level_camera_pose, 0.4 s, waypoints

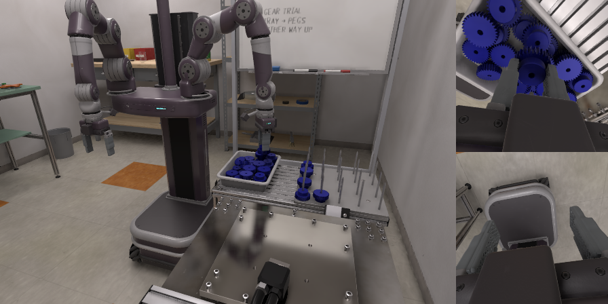R -504 393 974, 0 100 0, -94 0 33, 94. L 137 406 1024, 0 100 0, 21 0 -98, 35. Base. Camera 524, -1 39 92, 100 2 0
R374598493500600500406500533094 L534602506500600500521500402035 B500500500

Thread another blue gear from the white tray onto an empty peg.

L552597491500600500514500401025 B500500499
